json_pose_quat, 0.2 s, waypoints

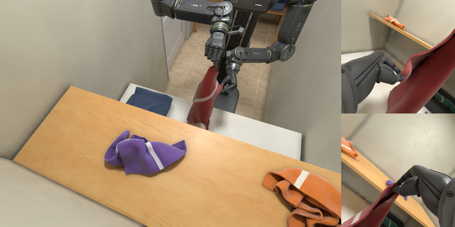R 600 -41 527, 64 6 -76, 76 7 65, 0, tips 13 37 104, 13 49 106, 5 38 53, -8 36 47, -18 35 42. L 546 9 322, 76 -53 -37, -58 -81 -2, 0, tips 12 -31 105, 14 -43 105, 5 -37 55, -8 -34 50, -18 -33 45. Base. Camera 1051 -2 1009, -40 -22 -89, -37 93 -6
{"right": {"position": [0.600, -0.041, 0.527], "rotation": [0.232, 0.633, 0.694, 0.254], "gripper": 0.000, "thumb": [0.013, 0.037, 0.104], "index": [0.013, 0.049, 0.106], "middle": [0.005, 0.038, 0.053], "ring": [-0.008, 0.036, 0.047], "little": [-0.018, 0.035, 0.042]}, "left": {"position": [0.546, 0.009, 0.322], "rotation": [0.162, 0.787, -0.259, 0.536], "gripper": 0.000, "thumb": [0.012, -0.031, 0.105], "index": [0.014, -0.043, 0.105], "middle": [0.005, -0.037, 0.055], "ring": [-0.008, -0.034, 0.050], "little": [-0.018, -0.033, 0.045]}, "base": [0.000, 0.000, 0.000]}

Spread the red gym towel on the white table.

{"right": {"position": [0.600, -0.041, 0.528], "rotation": [0.232, 0.633, 0.694, 0.253], "thumb": [0.020, 0.076, 0.076], "index": [0.024, 0.005, 0.075], "middle": [0.005, 0.037, 0.053], "little": [-0.018, 0.034, 0.043]}, "left": {"position": [0.542, 0.034, 0.336], "rotation": [0.159, 0.802, -0.306, 0.488], "thumb": [0.019, -0.074, 0.077], "index": [0.024, -0.003, 0.074], "middle": [0.005, -0.037, 0.054], "ring": [-0.008, -0.034, 0.049], "little": [-0.018, -0.034, 0.043]}}
